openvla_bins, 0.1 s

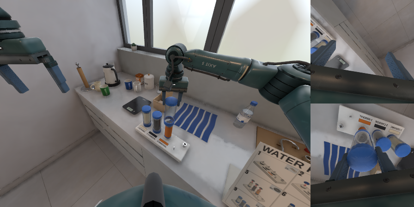R 74 -4 482, 1 79 62, -99 -8 12, 56. L -321 -44 296, 0 79 62, -100 1 -1, 110. Base. Camera 601, 0 -79 -62

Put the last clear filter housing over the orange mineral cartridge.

128 131 130 128 125 128 106 128 128 128 128 128 128 255 128 128 128
